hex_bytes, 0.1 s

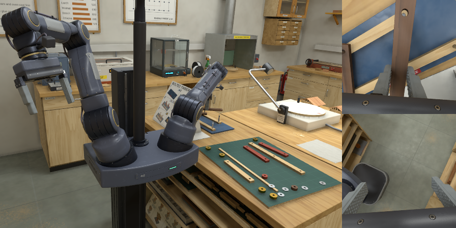R -312 234 708, 36 91 -20, -48 0 -88, 110. L 265 560 1752, 1 100 0, -5 0 -100, 25. Base. Camera 675, 1 33 94, 100 -4 0

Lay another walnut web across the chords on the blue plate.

8008008008008008000007FF7FD84A7FE80D7FBE21800800800
